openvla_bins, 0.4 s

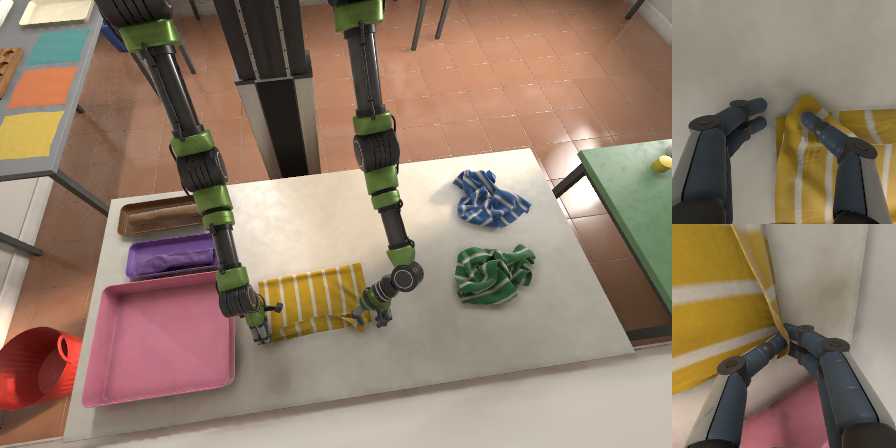R -216 348 981, 17 85 50, 9 49 -86, 0, tips 0 -4 145, 12 5 147, -12 5 148. L 107 303 993, -6 74 67, -99 1 -10, 37, tips 0 27 145, 12 -27 146, -12 -26 146. Base. Camera 1057, -1 -44 -90

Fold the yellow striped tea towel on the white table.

128 128 128 128 128 128 1 128 128 128 128 128 128 128 128 128 127 127 128 128 128 128 76 128 128 128 128 128 128 128 128 128 128 128 128
